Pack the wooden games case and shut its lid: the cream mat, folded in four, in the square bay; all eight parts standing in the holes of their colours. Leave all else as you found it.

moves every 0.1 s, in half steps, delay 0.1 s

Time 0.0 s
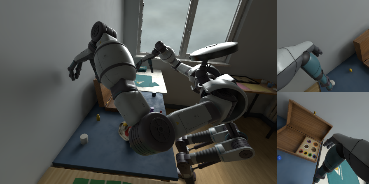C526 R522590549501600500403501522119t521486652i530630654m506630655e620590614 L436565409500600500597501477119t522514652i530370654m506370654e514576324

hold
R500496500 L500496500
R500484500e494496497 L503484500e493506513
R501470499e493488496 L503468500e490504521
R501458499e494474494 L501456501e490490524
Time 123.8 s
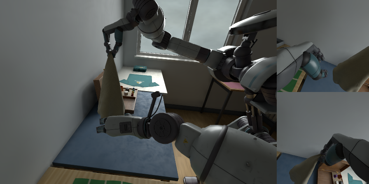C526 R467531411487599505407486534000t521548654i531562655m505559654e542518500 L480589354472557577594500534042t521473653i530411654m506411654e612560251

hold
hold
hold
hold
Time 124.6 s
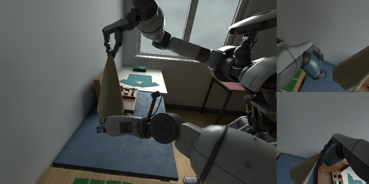C526 R467531411487599505407486534000t521548654i531562655m505559654e542518500 L480589354472557577594500534042t521473653i530411654m506411654e612560251

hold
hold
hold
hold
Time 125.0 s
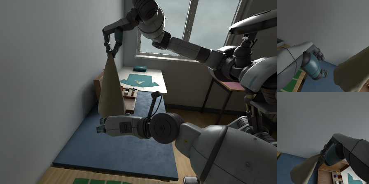C526 R467531411487599505407486534000t521548654i531562655m505559654e542518500 L480589354472557577594500534042t521473653i530411654m506411654e612560251

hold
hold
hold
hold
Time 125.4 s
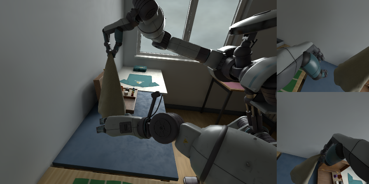C526 R467531411487599505407486534000t521548654i531562655m505559654e542518500 L480589354472557577594500534042t521473653i530411654m506411654e612560251

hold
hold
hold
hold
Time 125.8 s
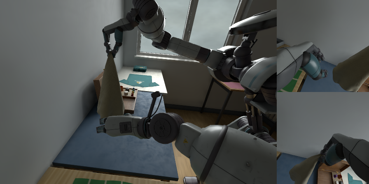C526 R467531411487599505407486534000t521548654i531562655m505559654e542518500 L480589354472557577594500534042t521473653i530411654m506411654e612560251

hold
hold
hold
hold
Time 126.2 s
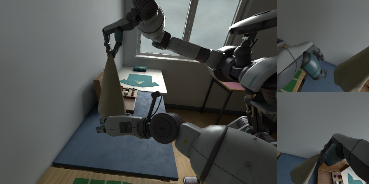C526 R467531411487599505407486534000t521548654i531562655m505559654e542518500 L480589354472557577594500534042t521473653i530411654m506411654e612560251

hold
R500500500504492504500
R501500499510484507500
R503500497514478512500 L500500500
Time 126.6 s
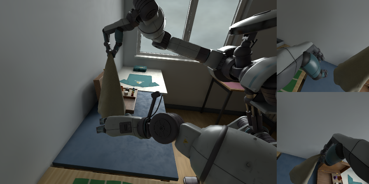C526 R467531411484598507406483528000t521548654i531562655m505559654e543517501 L480589354472557577594500534042t521473653i530411654m506411654e612560251

R504500499515472513500
R506500497517470515500
R504500499517470515500
R504502499517470515500e512496533
